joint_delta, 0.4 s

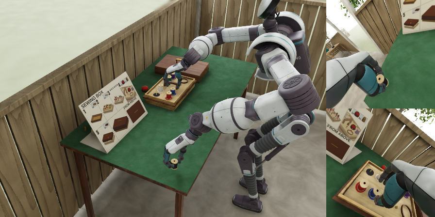R joints 96 18 -86 113 35 -96 89, 634 133 123, 0 -1 -100, 100 0 0, 48, tips 21 24 153, 30 92 154, 6 92 154. L joints 87 118 -98 124 34 -43 90, 346 718 77, 0 1 -100, -65 -76 0, 24, tips 21 -35 153, 30 -81 154, 5 -77 154. Torso joints 449. Base. Camera -83 1699 1158, 37 -73 -58, -89 -45 1

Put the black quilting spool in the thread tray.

R518555534566537474486499t500500500i500500500m500500500 L481510590563563455448485t501489497i500508498m500502499 B500500500
